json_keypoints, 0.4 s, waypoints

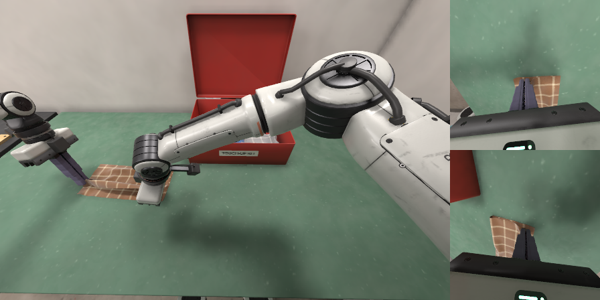R 405 212 828, 23 30 -93, -97 4 -22, 2. L 446 481 829, -19 -16 -97, 98 -4 -19, 3. Base. Head 0 46. Camera 151 0 1280, 70 0 -72, 0 -100 0
{"right": {"points": [377.8, 175.4, 938.6, 415.8, 211.3, 830.0, 394.4, 212.2, 825.0]}, "left": {"points": [469.0, 501.1, 945.0, 457.3, 480.9, 826.7, 435.0, 481.9, 830.9]}, "base": [0.0, 0.0, 0.000], "head": [0.002, 0.799]}

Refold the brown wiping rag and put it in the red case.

{"right": {"points": [378.4, 175.4, 940.7, 424.5, 210.9, 833.9, 385.6, 212.6, 825.1]}, "left": {"points": [476.2, 500.7, 944.3, 461.2, 480.5, 825.3, 423.1, 482.2, 836.4]}, "base": [-0.5, 0.0, 0.000]}
